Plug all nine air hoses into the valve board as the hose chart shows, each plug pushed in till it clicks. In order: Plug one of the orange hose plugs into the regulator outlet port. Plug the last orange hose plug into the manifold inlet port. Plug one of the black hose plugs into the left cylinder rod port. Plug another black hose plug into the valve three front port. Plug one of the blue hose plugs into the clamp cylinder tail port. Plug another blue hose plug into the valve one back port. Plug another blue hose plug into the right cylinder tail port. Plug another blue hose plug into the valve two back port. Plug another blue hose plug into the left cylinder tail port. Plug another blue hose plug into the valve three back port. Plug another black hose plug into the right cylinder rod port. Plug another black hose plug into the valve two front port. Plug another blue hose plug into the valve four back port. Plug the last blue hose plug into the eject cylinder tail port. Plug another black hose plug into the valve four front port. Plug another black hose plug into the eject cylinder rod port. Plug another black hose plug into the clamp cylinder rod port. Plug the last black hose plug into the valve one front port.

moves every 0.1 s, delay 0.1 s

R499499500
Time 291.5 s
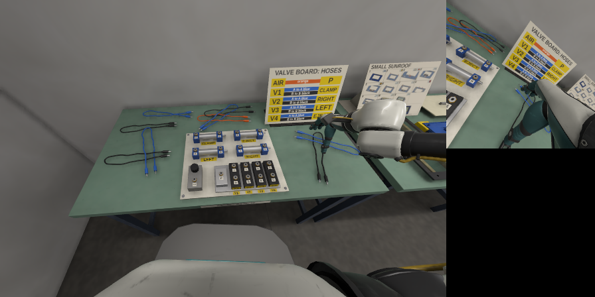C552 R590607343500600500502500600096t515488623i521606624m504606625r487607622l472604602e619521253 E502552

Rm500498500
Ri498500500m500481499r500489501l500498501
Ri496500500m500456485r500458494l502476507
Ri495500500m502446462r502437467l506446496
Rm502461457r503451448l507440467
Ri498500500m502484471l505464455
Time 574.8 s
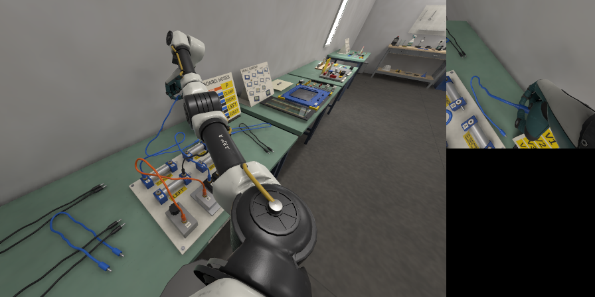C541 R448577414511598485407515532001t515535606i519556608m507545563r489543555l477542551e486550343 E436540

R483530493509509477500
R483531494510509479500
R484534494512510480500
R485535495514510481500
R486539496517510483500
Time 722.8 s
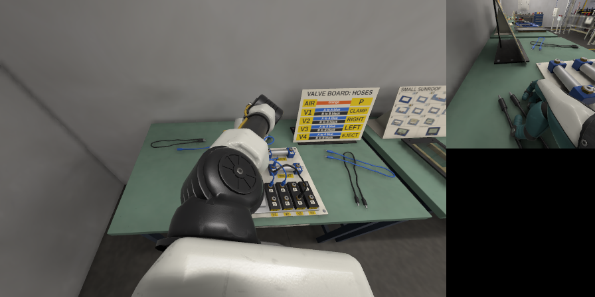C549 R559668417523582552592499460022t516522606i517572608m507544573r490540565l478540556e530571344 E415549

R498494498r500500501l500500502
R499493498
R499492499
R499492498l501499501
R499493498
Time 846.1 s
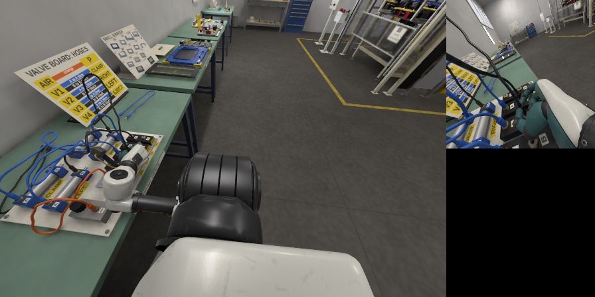C549 R406622347429546553559500580002t518534606i519557608m507545562r490543556l478542551e497631290 E415549

hold
hold
hold
R499502498496500495500
R499504498493500491500
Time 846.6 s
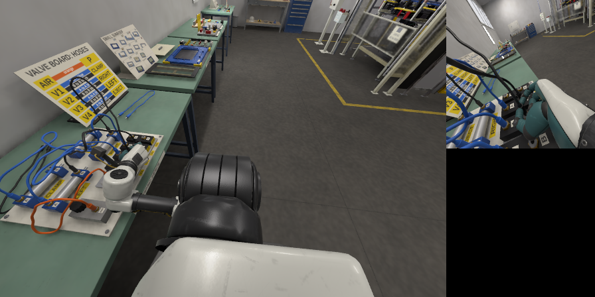C549 R406622347429547553559500580002t518534606i519557608m507545562r490543556l478542551e497631290 E415549

R499507497494500493500
R499511497
R499511498
R500511497
R500511497t502519490i504478482
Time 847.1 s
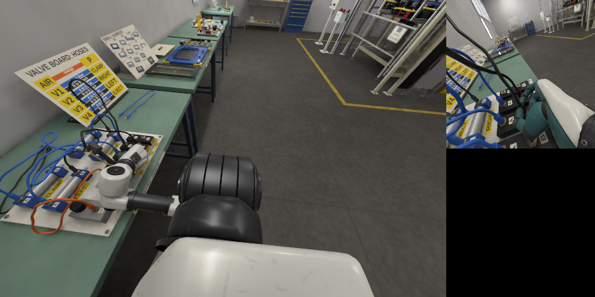C549 R405625347433555550559500581001t519535605i519557608m507545562r490543556l478542551e494631291 E415549

R500510496t502520488i504479484
R501510496
R501510496
R502510496
R502510497
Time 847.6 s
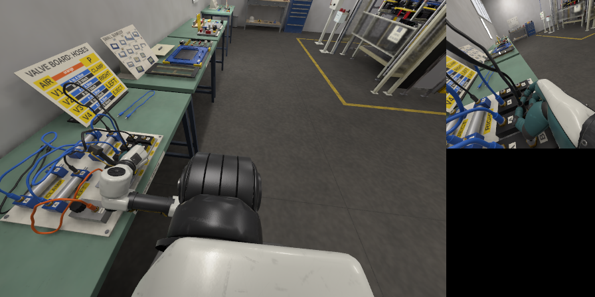C549 R405625347433554550559500581001t521536604i519559609m507545562r490543556l478542551e494631290 E415549

R501511497
R501512498
R500512497
R499512497
R499512496
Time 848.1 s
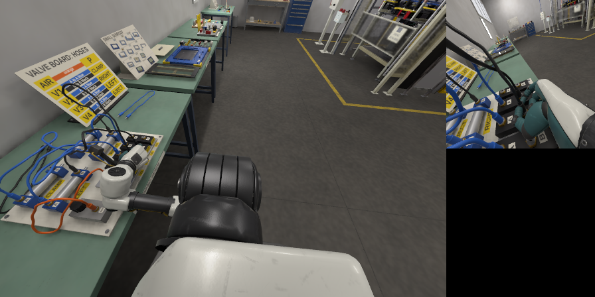C549 R405626348433554550559499581000t522536604i519559609m507545562r490543556l478542551e494631291 E415549

R500511496
R501507496
R501503497
hold
hold
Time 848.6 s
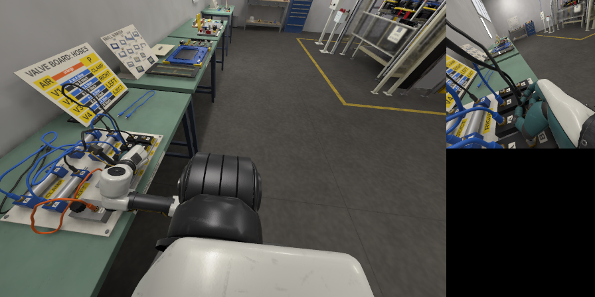C549 R406626347433555549559500581000t522537604i518559609m507545562r490543556l478542551e494631290 E415549

R501503496
R501503497t499514492i504482488
R500501498t499505498i501493497
R500499499t500499500i500501500
R500499499t500497500i500503500
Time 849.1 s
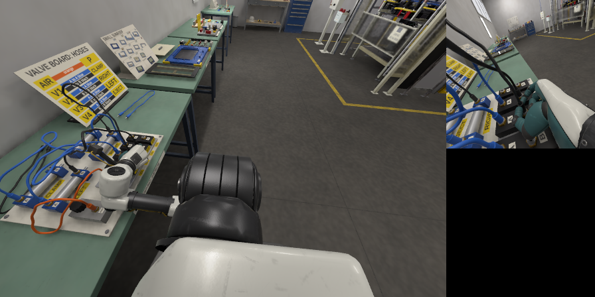C549 R405626347433556549559500580001t521536604i518559609m507545562r490543556l478542551e494631290 E415549

R500499500t501495500i500504499
R501498499t498491503i499507499m500499505r500498503l501498502
R503495497t497494502i499505499m500499506r500499503l500499503
R506491494t497498501m499500507r500498506l501498505
R510489491501500501500t498501500i500500499m499500506r500499504l500499503
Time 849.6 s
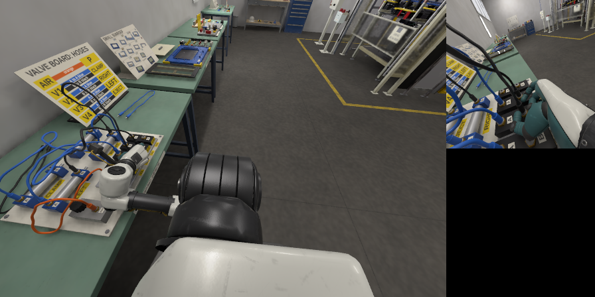C549 R407625347433556549559500580013t519527606i517567608m507544568r490542559l478541553e495631291 E415549

R515491487505500505500i500499500m500500505l501498503
R520494484508500510500t499500500r500500502l500499503
R519496484508500511500m500500502r500500502
R515496487507500509500r500500502
R508497492505500506500r500500502l500500501
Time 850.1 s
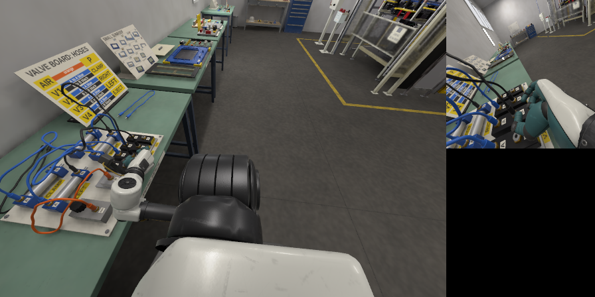C549 R415621341427542554560500580012t518528606i517566608m506544574r490541564l478539558e505632284 E415549

hold
Rr500499501
hold
R500499499
hold
R496497502498500498500
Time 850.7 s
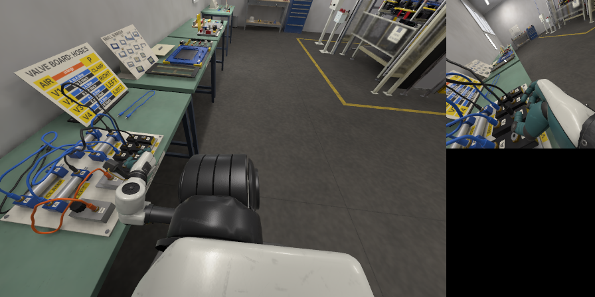C549 R416621339426537555560500580012t518528606i517566608m506544574r490540566l478539559e509632282 E415549

R488493507495500493500
R482489511493500490500
R480489512491500488500
R483494510493500491500
R487502507497500496500
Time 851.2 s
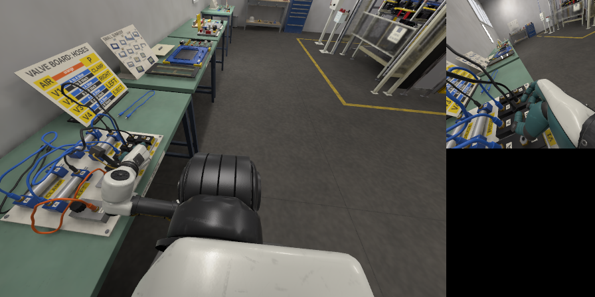C549 R410618344431552551559500580012t518528606i517566608m506544574r490540566l478539559e496631288 E415549

R492506505
R495504503
R497501501
R499500500
hold
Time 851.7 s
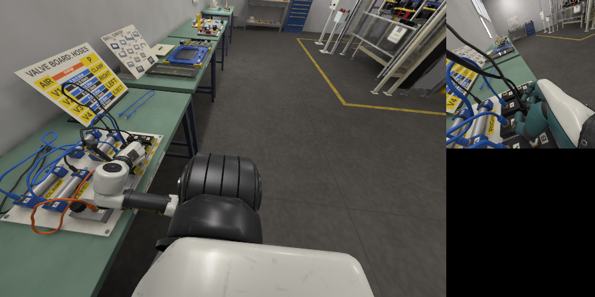C549 R405620347433556549559500580012t518528606i517566608m506544574r490540566l478539559e492631291 E415549

hold
hold
Rt500505500i501495500
hold
Ri501494500
Ri501495500
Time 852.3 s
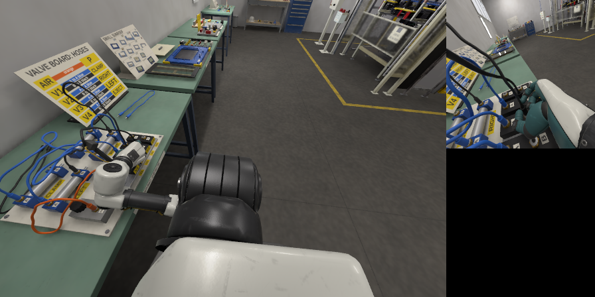C549 R405620347433556549559500580006t518532606i518562608m506544574r490540566l478539559e492630291 E415549

Rt500501500i500495500
Rt500502500i500500499
Rt500503500
Rt500503500
Rt500503500
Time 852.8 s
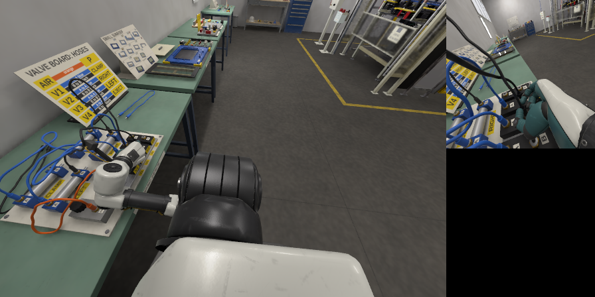C549 R405620347433556549559500580002t518535606i519560608m506544574r490540566l478539559e492630291 E415549

Rt500503500
Rt500503500
hold
hold
Rt500503500
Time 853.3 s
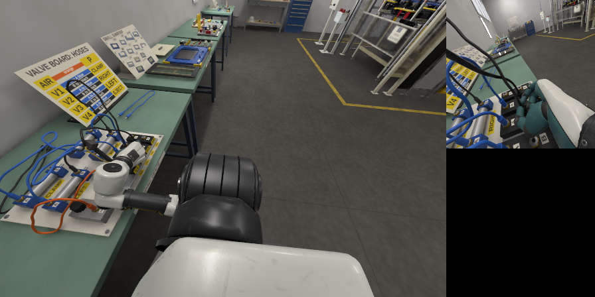C549 R405620347433556549559500580000t518539607i519560608m506544574r490540566l478539559e492630291 E415549

hold
Rt500501500
Rt501505496i501493497m500500499r500500499l501501499
Rt501512492i502487493m500500497r500500497l501501498
Rt502514490i503485491l501501497
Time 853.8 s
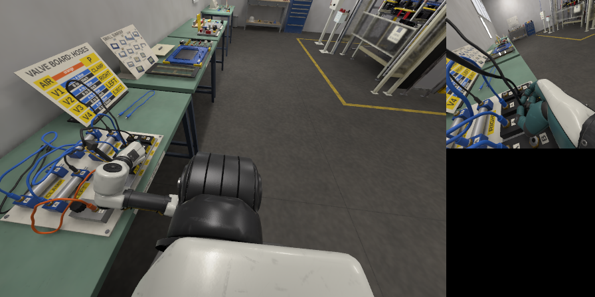C549 R405620347433556549559500580000t518540606i519560608m506544574r490540565l479539559e492630291 E415549

Rm500500497r500500497
Rt501511493i502489494m500500497r500500497l500500498
Rt501507495i502492496m500500497r500500497l500500498
Rm500500497r500500497l500500498
Rm500500497r500501497l500501498
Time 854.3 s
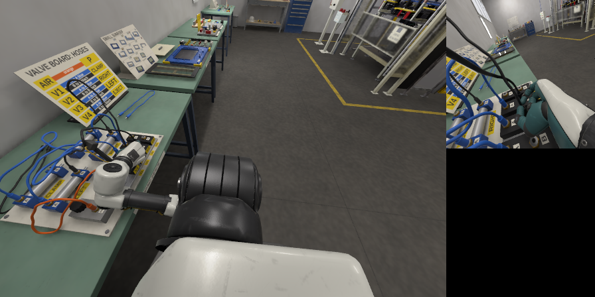C549 R405620347433556549559500580000t518540606i519559607m506544568r490540560l479540555e492630291 E415549

Rm500500497l500501498
hold
R500498499m500500497r500501498l500501498
R500499500
R500500501
R500502500m500501499r499501499
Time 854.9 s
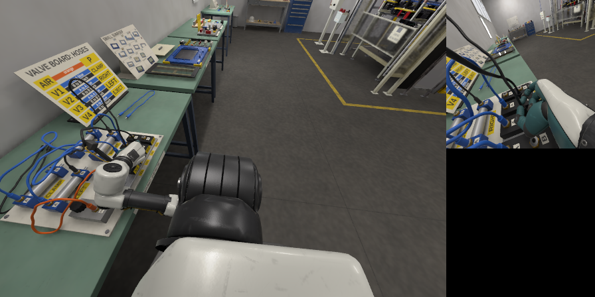C549 R405621347433556549559500580000t518540606i519559607m506544563r490541557l478542551e492630291 E415549

R500504499t501508495i501492496r499502499
R500508498t501510494i501490495
R499511498t501512493i501488494
R499512499t501513493i502487493
R499513499t501514492i503485492
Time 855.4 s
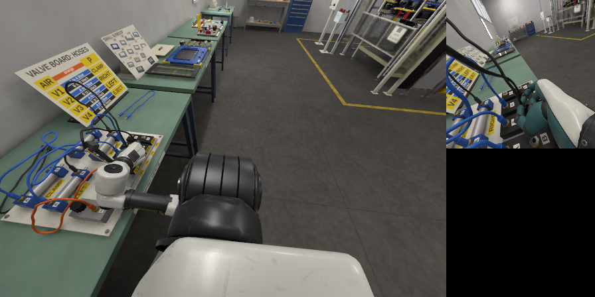C549 R405621347433554550559500581000t519541604i518559607m506545562r490543556l478542551e492631291 E415549

R499513498t502516491i503484492
R499509497i502484491
R500510497
R501511497t501515491
R502511498
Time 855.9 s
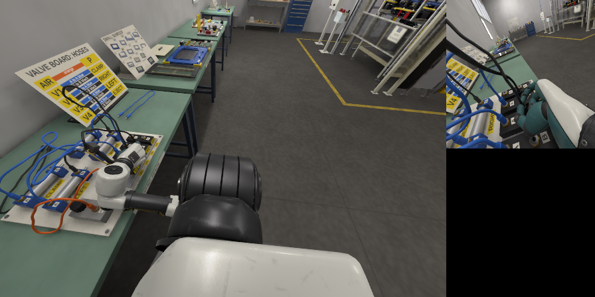C549 R404623347433554550559499581000t519542604i520559606m506545562r490543556l478542551e492631291 E415549

hold
R501512499
R500513499
hold
R500514498
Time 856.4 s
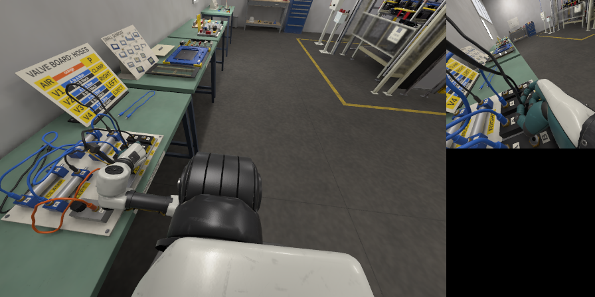C549 R404623348432554550559499581000t519542604i520559606m506545562r490543556l478542551e492631291 E415549

hold
R501512498
R501508498
R501506498
hold
R501506498
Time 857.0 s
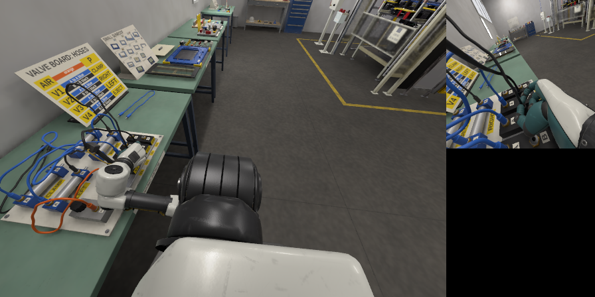C549 R405623347433555550559499581000t519542604i520559606m506545562r490543556l478542551e492631291 E415549

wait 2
R500502499t500512492i501486492m500500501r500500501
R500499499t499502498i500493497m500499505r500500503l500499501
R500498499t498491501i498503500m500498508r500498507l500499504
Rt498486503i498507501m500500506r500498508l501498505
R501498498t499485504i498509501m500500506
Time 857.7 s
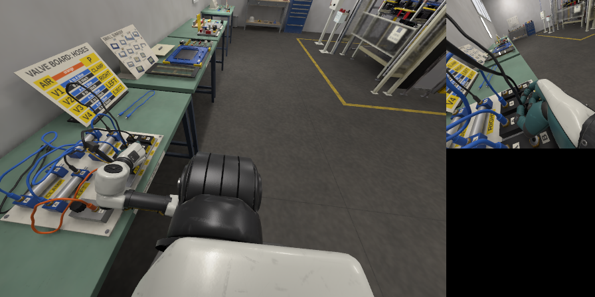C549 R405622347433556549559500581000t519540604i519559606m506543567r490542559l478541553e492631291 E415549

R503496496t500493501i498507501m500500505r500499503l500500502
R506492494i499502501l500500502
R510490492t500501499i500499500r500500501
R517494488504500505500r500500501l500500502
R522500485508500510500i500499500
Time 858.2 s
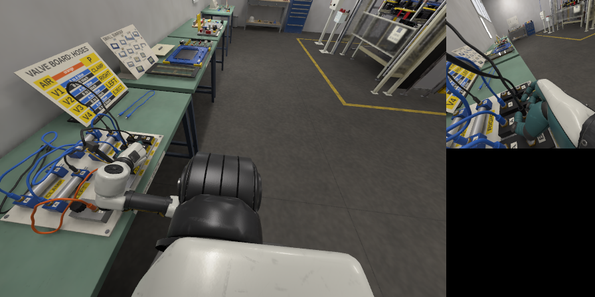C549 R407620345433556549559500580013t518527606i517567608m506543574r490540565l478540558e493631290 E415549

R522503485509500512500
R517502487507500510500
R509501492504500506500l501499501
hold
hold
